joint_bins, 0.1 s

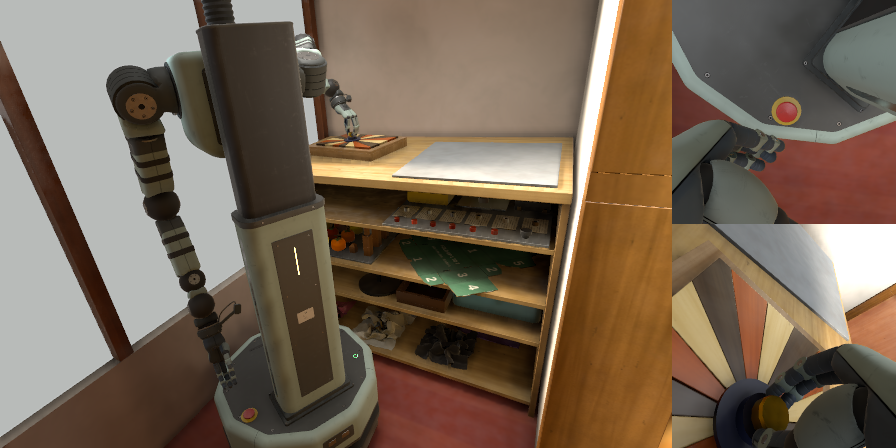R joints 113 24 -23 62 42 -76 105, 384 -548 877, -1 -1 -100, -100 -4 1, 21, tips 10 22 104, 20 56 105, 6 57 106, -8 36 47. L joints 25 3 6 56 4 1 -6, -78 201 419, -92 0 -39, -39 -1 92, 81, tips 13 10 103, 18 -89 104, 3 -90 105, -11 -90 102. Torso joints 691. Base. Camera -874 279 1144, 80 -45 -40, -53 -84 -10

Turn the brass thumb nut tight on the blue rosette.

130 126 128 132 128 134 124 19 130 129 127 128 128 128 128 127 128 128 128 128 128 128 128 127 128 128 128 255 128 128 128 128 128 128 128 128 128 128 128 128 128 128 128 128
